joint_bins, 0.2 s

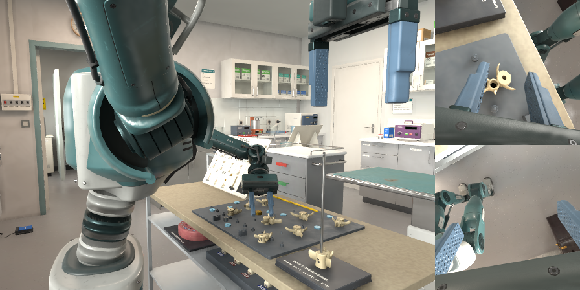R joints 28 122 2 117 -49 104 -155, 257 -384 1255, 0 0 -100, 0 -100 0, 110. L joints 80 53 -101 101 -53 56 -82, 399 124 945, -23 -66 -71, -94 33 -1, 42. Torso joints 452. Base. Camera -1 -672 1233, 31 95 -10, 95 -31 -1

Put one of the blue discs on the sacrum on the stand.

128 128 128 128 128 128 128 255 123 157 130 140 129 130 119 98 128 128 128 128
